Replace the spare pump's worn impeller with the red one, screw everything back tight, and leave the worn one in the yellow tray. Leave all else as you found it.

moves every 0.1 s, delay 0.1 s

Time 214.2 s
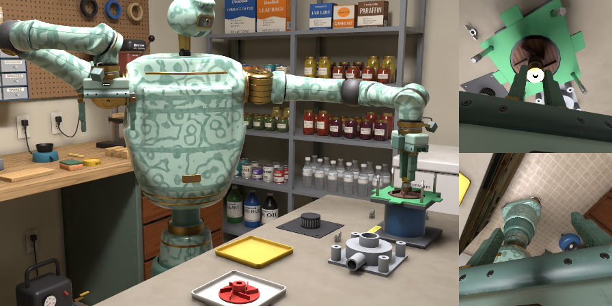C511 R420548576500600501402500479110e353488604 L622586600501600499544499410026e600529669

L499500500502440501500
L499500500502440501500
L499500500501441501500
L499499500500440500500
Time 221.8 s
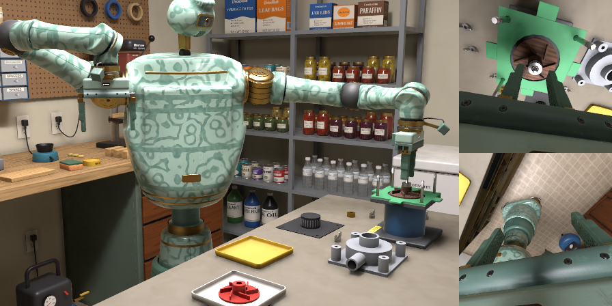C511 R420548576500600501402500479110e353488604 L622587599500600500440500420038e600534668

L500506500
hold
hold
L500499501500500500478
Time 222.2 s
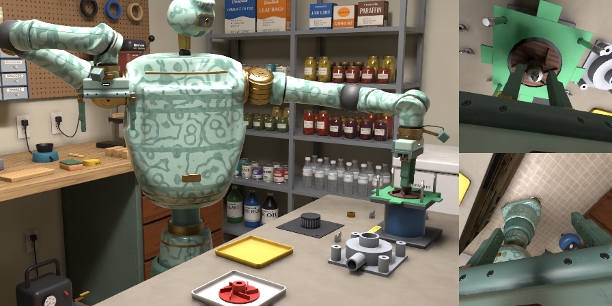C511 R420548576500600501402500479110e353488604 L622590599500600500440500420038e599534668

hold
hold
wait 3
L500493500
L500487500
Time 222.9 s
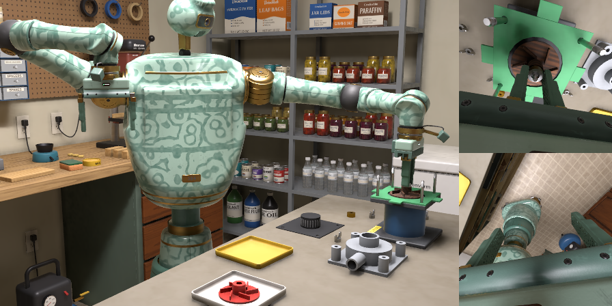C511 R420548576500600501402500479110e353488604 L622590599500600500440500420023e599534668

L500482500
L499481501
L500479501
L500478504
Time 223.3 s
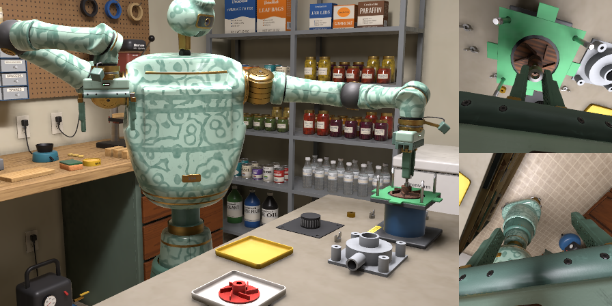C511 R420548576500600501402500479110e353488604 L622582600500600500440500420023e600531668

L501476518
L502476535
L504487548
L505502556
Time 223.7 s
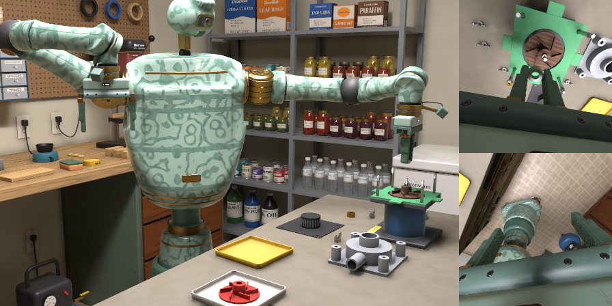C511 R420548576500600501402500479110e353488604 L623572610501600499440500420023e600526681

L504515557
L504524555
L504531549
L503537545e489490530
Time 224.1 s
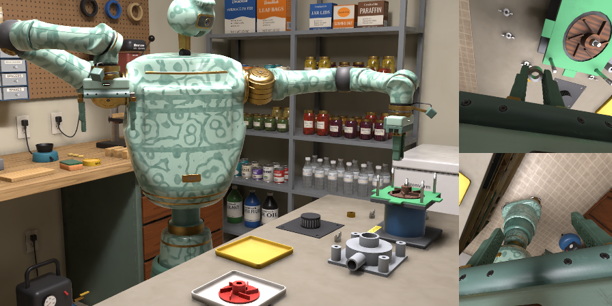C511 R420548576500600501402500479110e353488604 L625580633500600500440500420023e596517701

L503544539500499500500e492497521
L503548532e496502511
L502552525
L502553518
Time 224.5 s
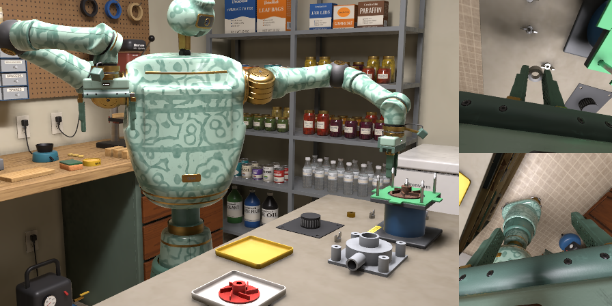C511 R420548576500600501402500479110e353488604 L626601649500600500440500420023e594517706

L501550511
L500544506
L500533502
L500522500
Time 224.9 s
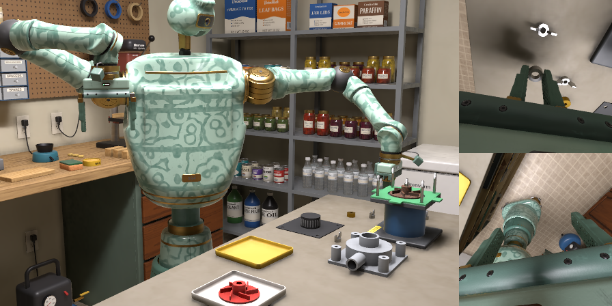C511 R420548576500600501402500479110e353488604 L627622653499600500440499420023e597522700

L500512500
L500506500
hold
L500500500
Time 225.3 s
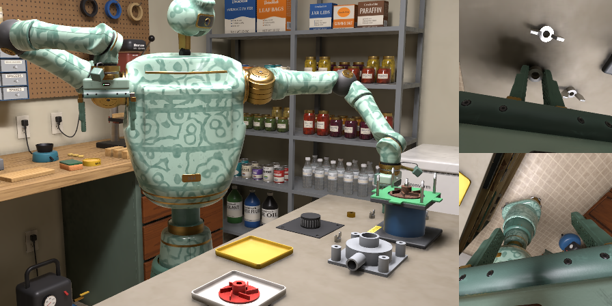C511 R420548576500600501402500479110e353488604 L627627653500600500440500420023e598523698

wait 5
L499500500
hold
hold
hold
L500499500500500500513
hold
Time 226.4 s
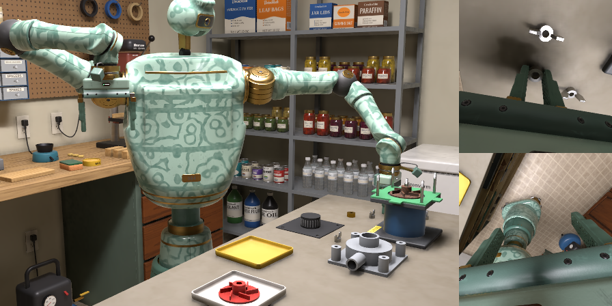C511 R420548576500600501402500479110e353488604 L627627653500600500440500420025e598523698

hold
hold
L500496500
L500489500
L499477499
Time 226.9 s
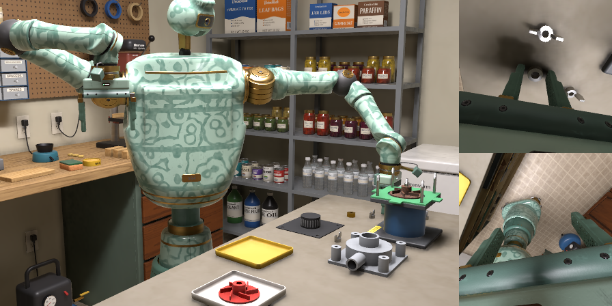C511 R420548576499600501402500479110e353488604 L627625653500600500440500420036e597522699

L499462498e493489519
L499452496e492489520
L499448492
L499447488500500500508
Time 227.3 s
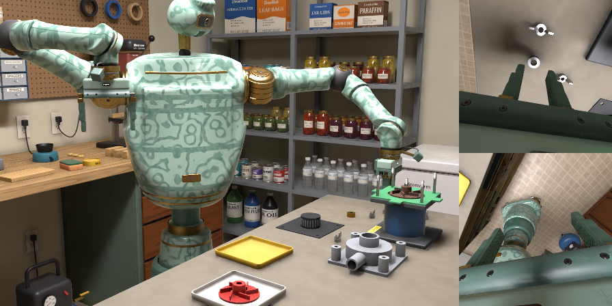C511 R420548576499600501402500479110e353488604 L626608651500600499440500420036e594517707

L499449483
L498451477
L497455471
L496459464
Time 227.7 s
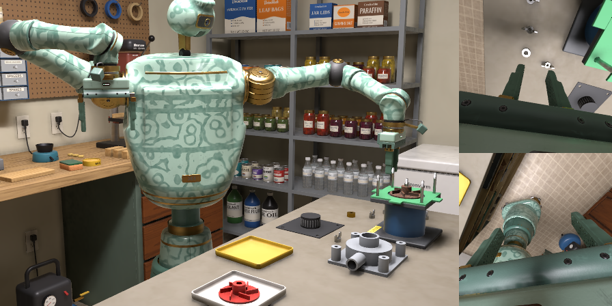C511 R420548576499600501402500479110e353488604 L626587643501600499440500420036e594515706

L496465459501500501500
L496472454
L495480449
L495489447
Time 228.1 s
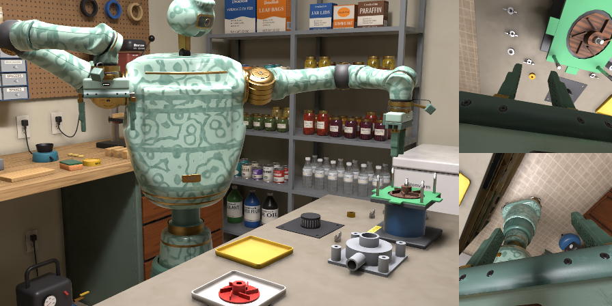C511 R420548576499600501402500479110e353488604 L624572625500600500441500420044e599521690

L495498446e505525446
L495508451
L496518461
L498523476
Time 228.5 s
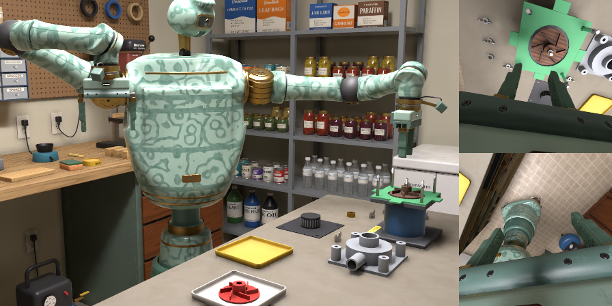C511 R420548576499600501402500479110e353488604 L623573604500600500441500419044e600530670

L499521490
L499515498
L500507500
L500501500
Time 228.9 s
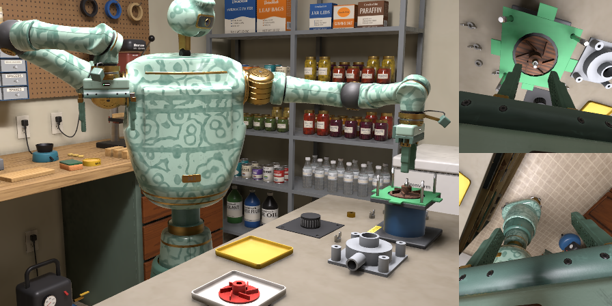C511 R420548576499600501402500479110e353488604 L622581600500600500441500419044e600533668

hold
hold
L500505500
L500512501
L500520501
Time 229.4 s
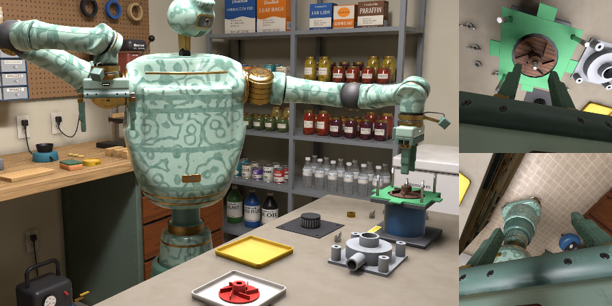C511 R420548576500600501402500479110e353488604 L622582599500600500441500420044e599534668

L500524501
L500521501
L500515501
L499508500
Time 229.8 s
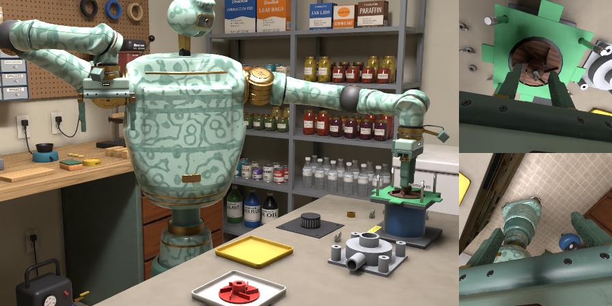C511 R420548576500600501402500479110e353488604 L622591600500600500441500420044e599536668

L499503500
hold
hold
L500500500500500500471
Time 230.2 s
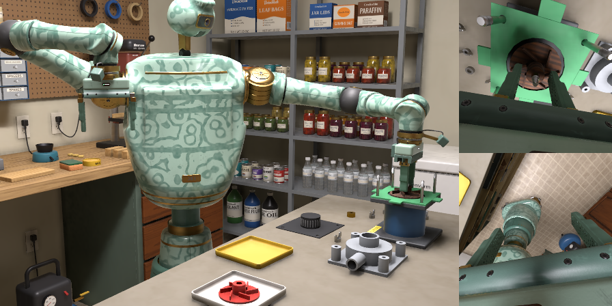C511 R420548576500600501402500479110e353488604 L622593600500600500441500420044e599537668

hold
hold
hold
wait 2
L500493500
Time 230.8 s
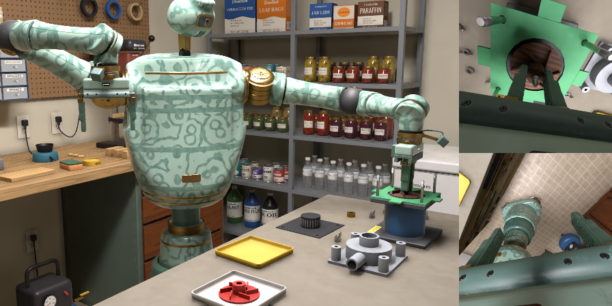C511 R420548576500600501402500479110e353488604 L622593600500600500441500420027e599537668

L500487500
L500483501
L500481501
L500480500
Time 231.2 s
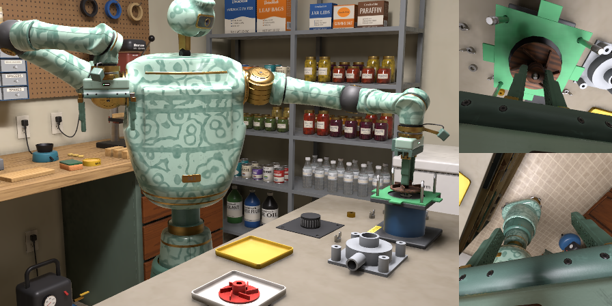C511 R420548576499600501402500479110e353488604 L622586600500600500441500420027e599535668

L500480500
L500480500
L499480500
L496477499
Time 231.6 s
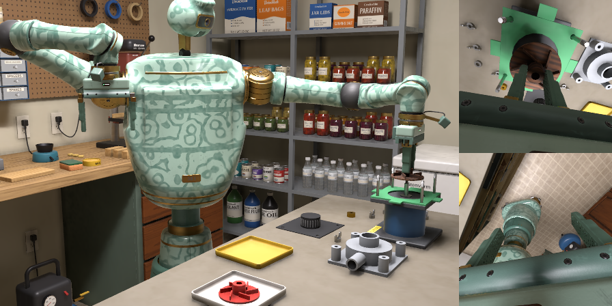C511 R420548576499600501402500479110e353488604 L622578599500600500441500419027e600532668

L490476498
L474481492
L458487486
L448496483
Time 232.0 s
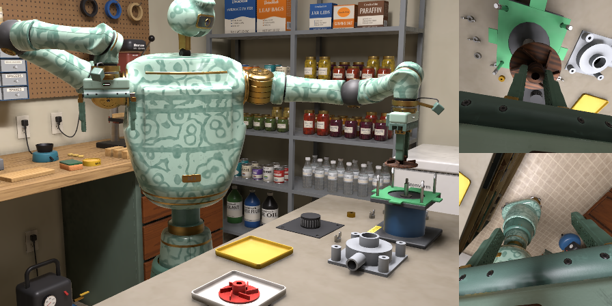C511 R420548576499600501402500479110e353488604 L612570596501600500441500419027e600530666

L445505482
L446511482
L446514482500501501500
L446516482
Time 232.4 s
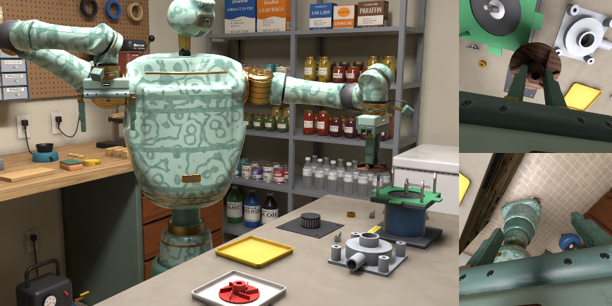C511 R420548576499600501402500479110e353488604 L588574588501600500440500420027e598535658

L447517483
L448518483
L448520483e486513471
L449521483500500500500e485508471
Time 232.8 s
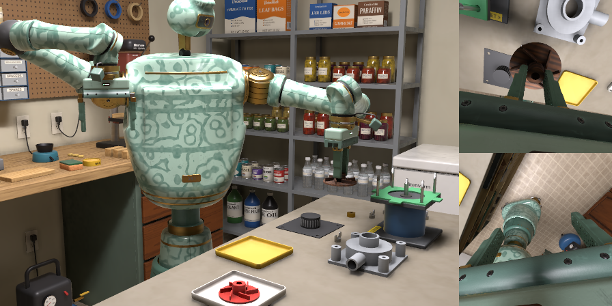C511 R420548576499600501402500479110e353488604 L566582581500600500440500420027e592541646

L449521483e482510470
L449522484e479511469
L450524484e477512470
L451524484e475510471
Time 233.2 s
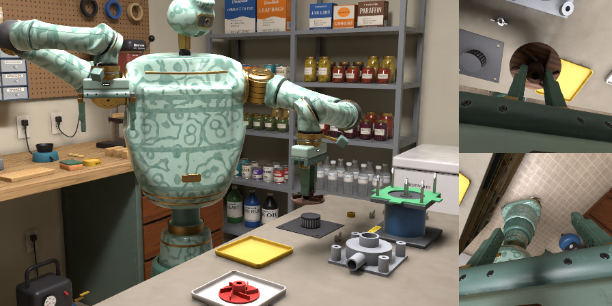C511 R420548576499600501402500479110e354488604 L543592573500600500440500420027e583546633

L452525484e473508471
L453527484e470509472
L454529485e468511474
L461530487e470511479
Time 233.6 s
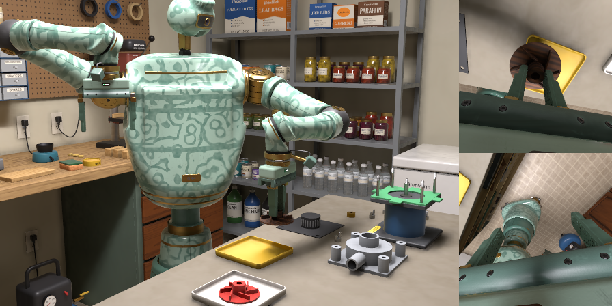C511 R420548576499600501402500479110e353488604 L522604566500600500440500420027e570550620

L470529490
L484525495
L495519499
L501511500
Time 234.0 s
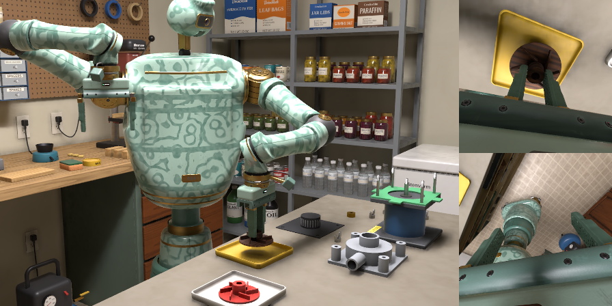C511 R420548576500600501402500479110e353488604 L514615563500600500440500420027e563555617

hold
hold
L500499501
hold
L500501501
